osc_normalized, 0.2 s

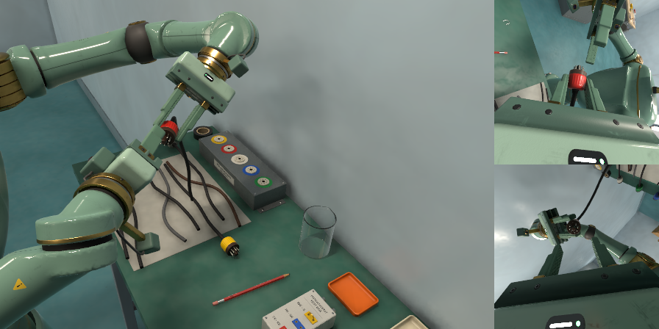R 484 172 1190, -29 96 -6, -65 -24 -72, 56. L 479 253 1177, -20 -81 -56, -72 -27 64, 30. Camera 822 -232 1525, -31 75 -58, 92 40 3

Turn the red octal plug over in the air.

[-0.014, 0.069, 0.006, 0.048, 0.028, -0.004, -0.01, -0.058, 0.036, 0.067, -0.061, 0.077, -0.057, 1.00]
